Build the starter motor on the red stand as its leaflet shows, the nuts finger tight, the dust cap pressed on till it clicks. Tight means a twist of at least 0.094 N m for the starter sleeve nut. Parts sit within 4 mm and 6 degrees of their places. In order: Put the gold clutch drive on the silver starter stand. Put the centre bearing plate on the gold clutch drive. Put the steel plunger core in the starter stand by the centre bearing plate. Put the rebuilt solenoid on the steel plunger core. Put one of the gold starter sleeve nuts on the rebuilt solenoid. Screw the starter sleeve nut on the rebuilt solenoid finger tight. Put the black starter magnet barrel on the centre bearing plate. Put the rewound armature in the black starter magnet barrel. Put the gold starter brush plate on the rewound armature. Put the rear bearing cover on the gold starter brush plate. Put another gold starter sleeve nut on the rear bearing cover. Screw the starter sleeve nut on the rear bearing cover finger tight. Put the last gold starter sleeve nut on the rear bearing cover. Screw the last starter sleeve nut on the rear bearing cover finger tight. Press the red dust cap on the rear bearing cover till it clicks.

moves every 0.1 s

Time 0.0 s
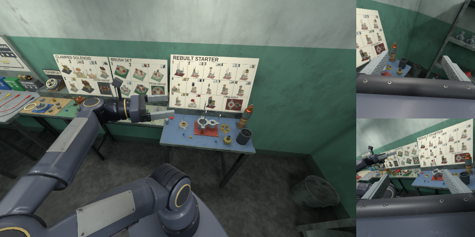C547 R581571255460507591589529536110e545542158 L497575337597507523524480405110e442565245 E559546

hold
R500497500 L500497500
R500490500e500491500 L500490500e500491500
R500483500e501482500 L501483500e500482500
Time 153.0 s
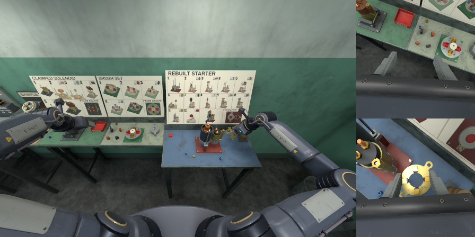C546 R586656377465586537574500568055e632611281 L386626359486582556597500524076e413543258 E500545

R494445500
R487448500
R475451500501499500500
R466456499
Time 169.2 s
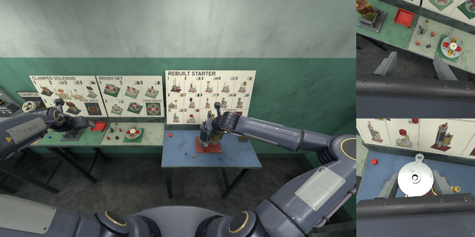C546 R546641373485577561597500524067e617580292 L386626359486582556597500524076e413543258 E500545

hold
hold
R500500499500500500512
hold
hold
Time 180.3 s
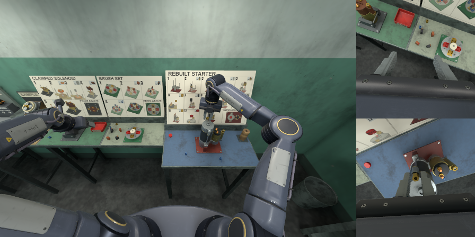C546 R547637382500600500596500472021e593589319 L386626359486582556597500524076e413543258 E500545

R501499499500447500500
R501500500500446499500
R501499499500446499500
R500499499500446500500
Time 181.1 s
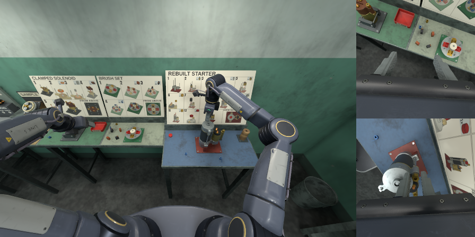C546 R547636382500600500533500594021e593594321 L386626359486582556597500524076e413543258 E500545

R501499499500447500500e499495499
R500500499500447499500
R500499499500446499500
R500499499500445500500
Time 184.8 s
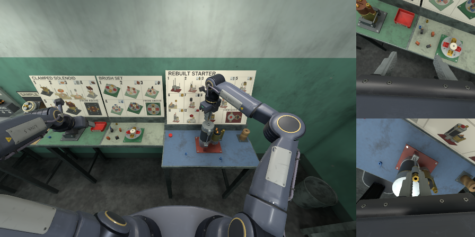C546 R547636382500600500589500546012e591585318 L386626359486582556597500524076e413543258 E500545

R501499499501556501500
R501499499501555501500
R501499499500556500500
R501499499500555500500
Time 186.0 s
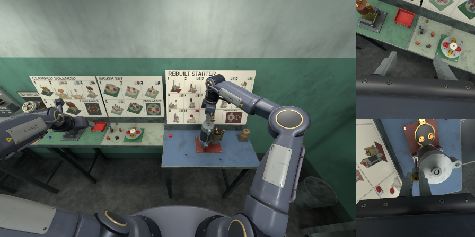C546 R547637382500600500478500402012e587575315 L386626359486582556597500524076e413543258 E500545

R501499499501523500509
hold
hold
hold
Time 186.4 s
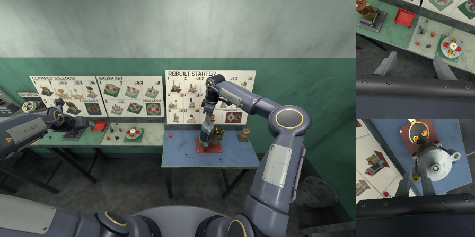C546 R547637382500600500459500409022e587574314 L386626359486582556597500524076e413543258 E500545

hold
hold
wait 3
R500499499500477500500
R500499499500455500500
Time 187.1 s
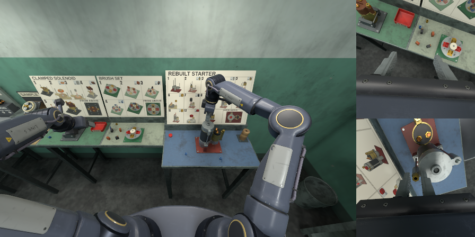C546 R547637382500600500478500402021e587574314 L386626359486582556597500524076e413543258 E500545

R501500499499445500500e505512505
R501500499499443500500
R500500499500443500500
R500499499500443500500
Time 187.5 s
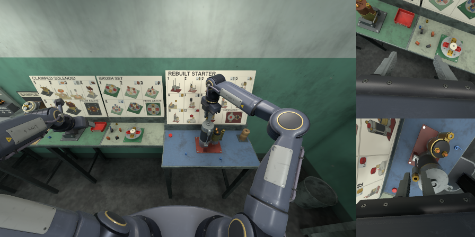C546 R547637382500600500546500411021e589578316 L386626359486582556597500524076e413543258 E500545

R500500498500443500500
R500500499500442500500
R500499499500444499500e503511504
R501499499500443499500
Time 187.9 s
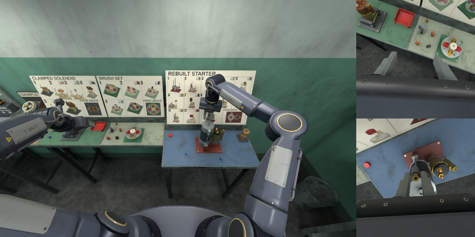C546 R547637382500600500598500481021e590582317 L386626359486582556597500524076e413543258 E500545

R501500499500444500500
R501500499500443500500
R500499499500444500500
R500499499500444500500
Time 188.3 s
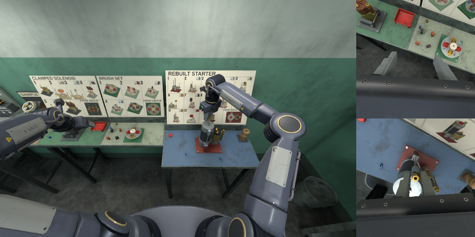C546 R547637382500600500581500559021e592585318 L386626359486582556597500524076e413543258 E500545

R500499499500444500500
R501500499500444500500e501509504
R500500499500443500500
R500500499500444499500
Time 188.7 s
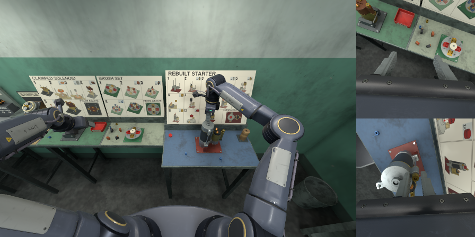C546 R547637382499600500515500599021e593588319 L386626359486582556597500524076e413543258 E500545

R500499498500444499500
R500499499499442500500
R501499499499443500500e500510504
R501500499500444500500
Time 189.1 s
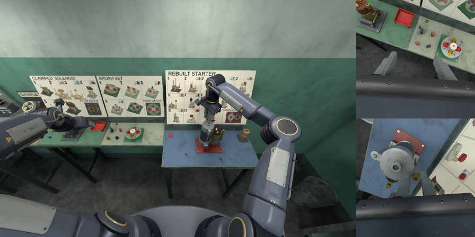C546 R547637382500600500438500578021e593590320 L386626359486582556597500524076e413543258 E500545

R501500499500444500500
R500499499500444499500
R500499499500444499500
R500499498500447500500
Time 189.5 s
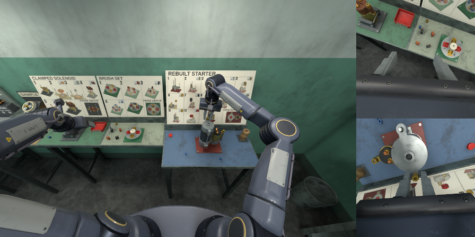C546 R547637382500600500401500510021e593592320 L386626359486582556597500524076e413543258 E500545

R501500499500466500500
hold
hold
R500499499500500500479
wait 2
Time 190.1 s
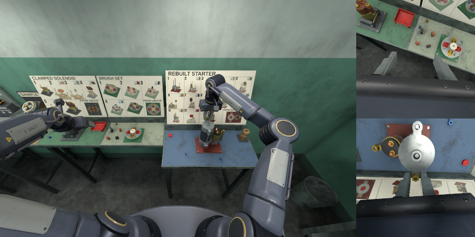C546 R547637382500600500401500489021e593593320 L386626359486582556597500524076e413543258 E500545

hold
hold
hold
R500499499500504500500
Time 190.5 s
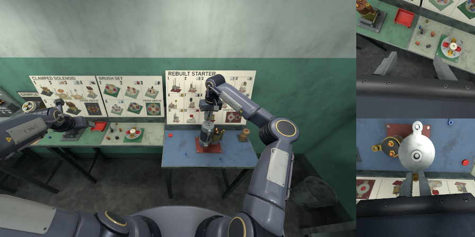C546 R547637382500600500401500490012e593593320 L386626359486582556597500524076e413543258 E500545

R501499499500522500500e499502501
R501499499500543500500
R501499499500554500500
R500499499501557500500
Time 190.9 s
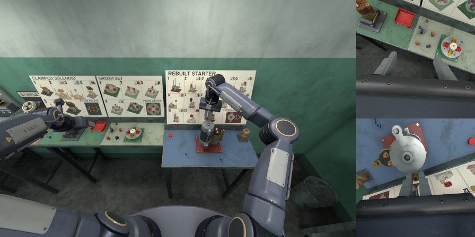C546 R547637382500600500407500538012e593592320 L386626359486582556597500524076e413543258 E500545

R500499499501558500500
R500499499501557500500
R500499499501557501500e500497499
R500499499501557501500
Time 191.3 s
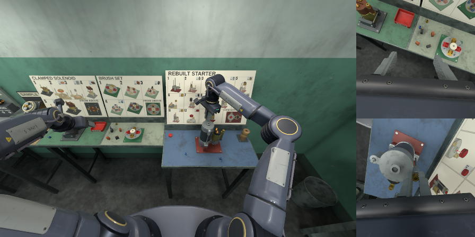C546 R547637382500600500463500593012e593590320 L386626359486582556597500524076e413543258 E500545

R501499499501557500500
R501499499501557500500
R501499499501558500500
R501499499501558500500
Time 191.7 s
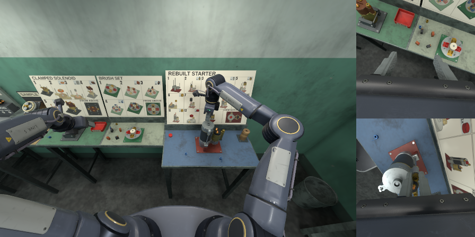C546 R547637382500600500543500590012e592587319 L386626359486582556597500524076e413543258 E500545

R501499499501556501500e499495499
R501499499501557500500
R501499499501557500500
R501499499501558500500
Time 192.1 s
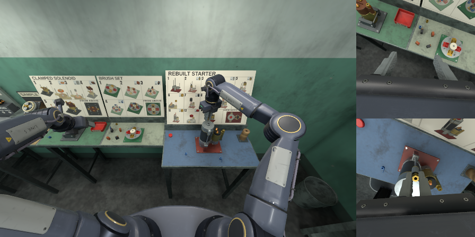C546 R547637382500600500594500533012e591584318 L386626359486582556597500524076e413543258 E500545

R501499499501557500500
R501499499500556500500e497495499
R501499499500557500500
R501499499501556500500
